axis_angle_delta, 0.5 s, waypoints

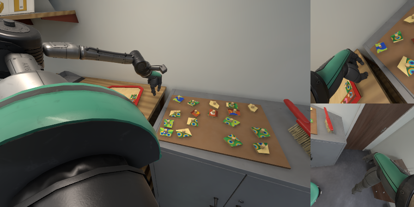R 320 -300 1205, 0 0 -100, 100 0 0, 96, tips 15 -12 123, 21 106 124, 4 106 125, -13 107 122, -28 104 102. L 359 600 992, -1 1 -100, -86 -51 0, 15, tips 15 -26 124, 15 -68 125, 6 -44 72, -10 -41 65, -22 -39 59. Base. Head 60 35. Camera 79 76 1358, 36 71 -60, 86 -50 -7

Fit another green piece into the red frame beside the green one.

right position: 0.0 0.0 0.0; thumb: 0.0 0.0 0.0; index: 0.0 0.0 0.0; ring: 0.0 0.0 0.0
left position: 6.4 -9.9 -0.1; rotation: -0.01 0.00 -1.00 36.4; gripper: 1.5; thumb: 0.0 0.0 0.0; index: 0.0 0.1 0.0; middle: 0.0 0.0 0.1; ring: 0.0 0.1 0.1; little: 0.0 0.0 0.0
base: 0.0 0.0 0.0
head: -0.1 0.0
